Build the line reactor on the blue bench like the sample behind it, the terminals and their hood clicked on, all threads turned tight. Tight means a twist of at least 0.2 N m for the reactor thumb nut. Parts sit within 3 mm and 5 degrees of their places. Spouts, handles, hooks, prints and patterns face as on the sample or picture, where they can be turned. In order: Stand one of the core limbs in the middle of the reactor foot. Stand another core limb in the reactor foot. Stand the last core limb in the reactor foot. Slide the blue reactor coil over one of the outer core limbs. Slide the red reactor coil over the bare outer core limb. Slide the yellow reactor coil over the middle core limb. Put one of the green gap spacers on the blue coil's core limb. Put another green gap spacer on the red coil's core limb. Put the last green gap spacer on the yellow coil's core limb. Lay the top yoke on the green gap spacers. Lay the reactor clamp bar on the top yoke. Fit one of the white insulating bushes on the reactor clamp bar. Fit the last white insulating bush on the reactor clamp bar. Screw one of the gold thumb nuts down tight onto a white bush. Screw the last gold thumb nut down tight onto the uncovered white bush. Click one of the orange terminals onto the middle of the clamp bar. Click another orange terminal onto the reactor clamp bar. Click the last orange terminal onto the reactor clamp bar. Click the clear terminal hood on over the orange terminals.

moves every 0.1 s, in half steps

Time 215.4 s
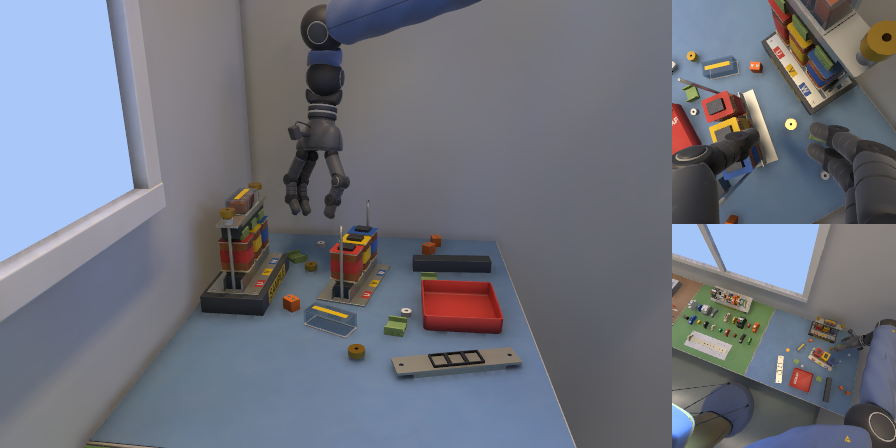C520 R487587513492596473431515571063t500456677i515542678m485542678e589467487

R456540543521524485500
R458544539520524486500e375538414
R467556531519520489500e380552408
R475570524517514493500e392572401
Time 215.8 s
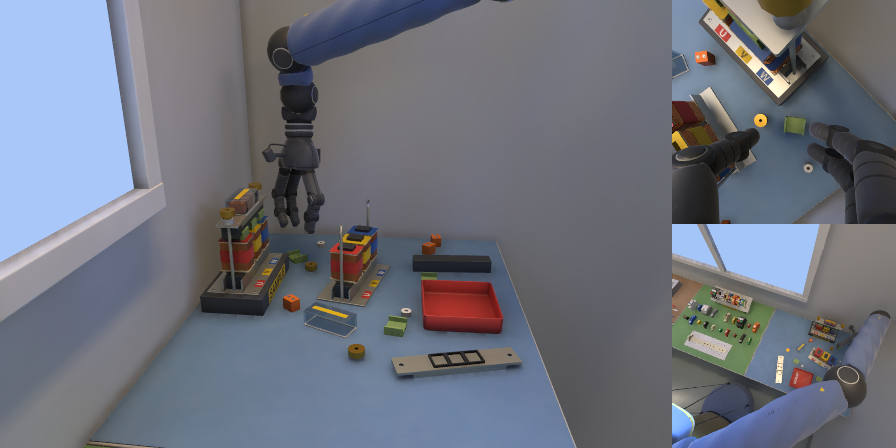C520 R478599522499599485445512583063t500456677i515542678m485542678e566474472

R488574512511508496500e417578412
R497558502e445574430
R505532497
R508510493
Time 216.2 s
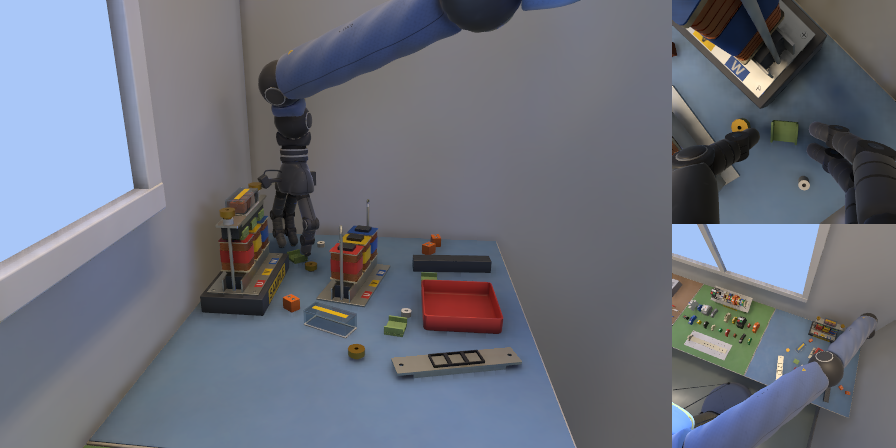C520 R476610524500599488447510584063t500456677i515542678m485542678e555485460

hold
hold
R511498491t500503500i500498500m500498500
R511502491t500505500i500496500m500495500
